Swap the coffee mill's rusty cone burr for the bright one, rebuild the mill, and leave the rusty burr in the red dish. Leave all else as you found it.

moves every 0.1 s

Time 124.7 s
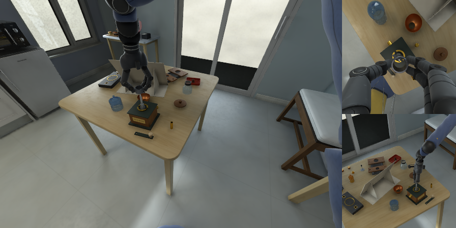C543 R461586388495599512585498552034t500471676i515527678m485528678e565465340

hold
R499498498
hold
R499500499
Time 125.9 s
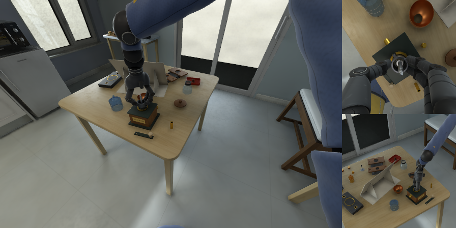C543 R461608388494599512584498554034t500471676i515527678m485528678e563475348

R499506499
hold
hold
hold
R500500499
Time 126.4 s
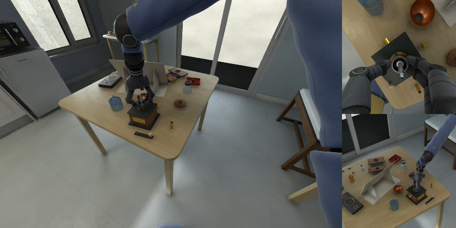C543 R461609388494599512584498554034t500471676i515527678m485528678e563477349

R500501499
R499502499
R499502499
R499501499500496500500
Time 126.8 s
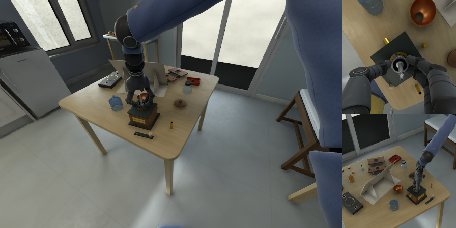C543 R461610388494599512584498554034t500471676i515527678m485528678e563477350

R499501499500494500500
R499501499500503500500
R499500499500511500500
R499501500500506499500
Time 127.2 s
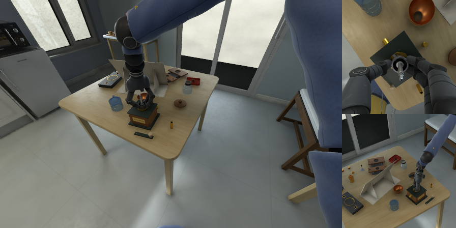C543 R461611388495599512587499550034t500471676i515527678m485528678e563478350

R499501499500497499500
hold
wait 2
R499501499
R499503499t500510497i500491498m500492498
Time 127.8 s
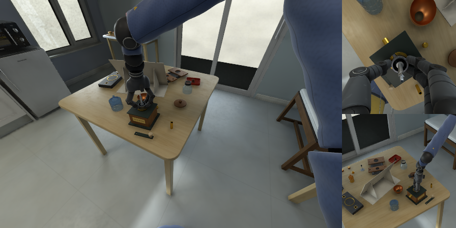C543 R461611388495599512585498553034t500471676i515527678m485528677e562478350

Rt500504499i500497499m500497499
Rt500499500i500501500m500501500
Rt500498500i500503500m500503501
Rt500498500i500504500m500505501
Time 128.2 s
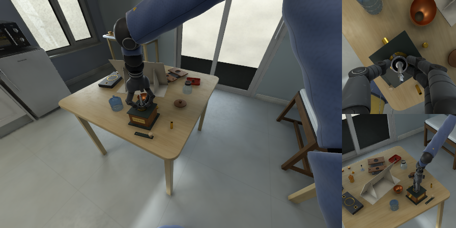C543 R461612388495599512585498553037t500468677i515528678m485528676e562478350

Rt500498499
hold
Rm500505502
R499500499t500496500i500505500m500509502
R499493499t500490501i500511500m500518502
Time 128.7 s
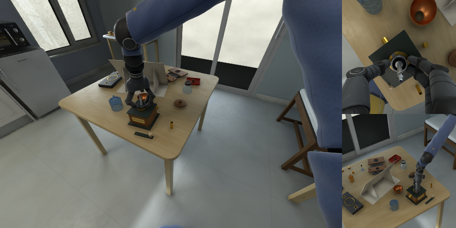C543 R461612388495599512585498553043t500466676i515532678m485531678e562478351

R500484499t500503501i500496500m500504501
R502474498501500500500t500504501i500495500m500500499
R507473495501501500500t500505500i500495500m500499500
R521486489502503499500i500499500m500499500e518488490
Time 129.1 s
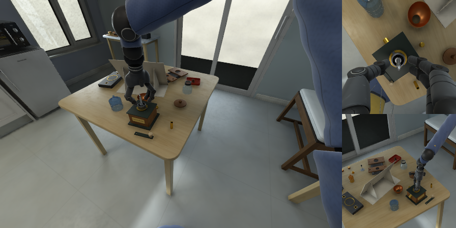C543 R462604387495599513585498553046t500466677i515532678m485538678e565473347

R535502483503505498500t500505498i500497499m500495499e525493493
R541509481503505498500t500504500i500497500m500496500e530497495
R542510480503505499500t500503500m500495500e531498495
R542510480503505498500m500496500
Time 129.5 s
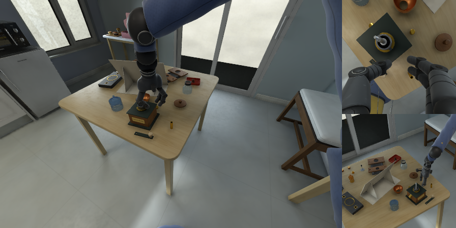C543 R480606380498598518589494546039t500470676i515529678m485535678e577471343

R541510479502505498500m500495500
R537513481502505498500t500501500i500499500m500499500
R534517484502505498500t500507498i500495498m500496499
R524520488502504498500t500500501i500499500m500498500e509507502
